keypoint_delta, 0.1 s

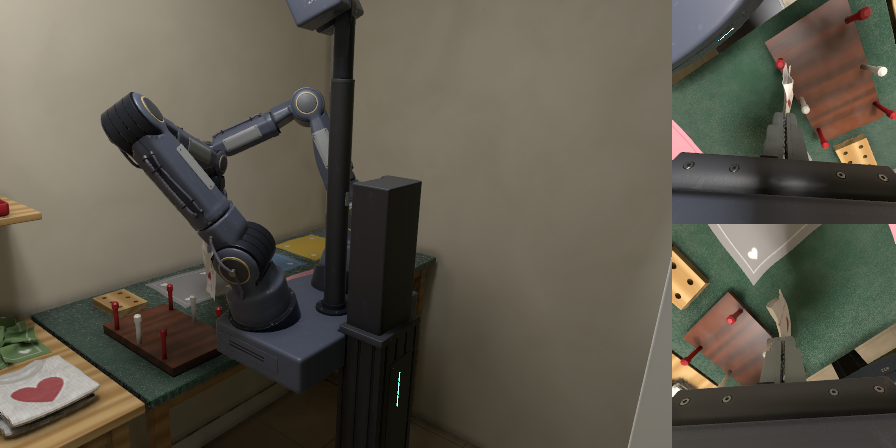R -353 424 1389, 0 100 0, 96 0 28, 2. L -309 424 1250, 0 100 0, -96 0 -29, 2. Base. Camera 680, 1 27 96, 100 -4 0

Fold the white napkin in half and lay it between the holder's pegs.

R476499484504501498493501500 L495500487505500500495500501 B500500500
